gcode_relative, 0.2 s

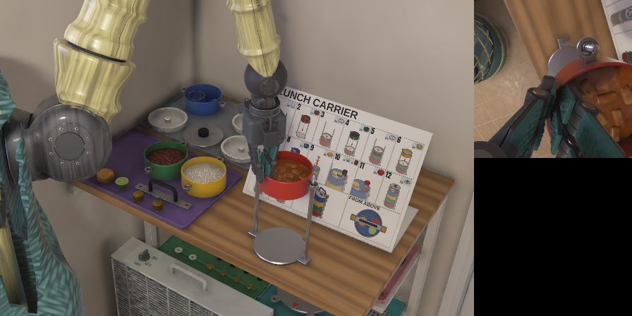R 246 -607 1106, 1 -2 -100, 8 -100 2, 8. Base. Camera -882 -269 1985, 79 -20 -59, -23 -97 2

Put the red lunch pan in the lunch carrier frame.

G91 G1 X0.2 Y-0.3 Z-10.5 A0.0 B0.0 C0.0 S0.4
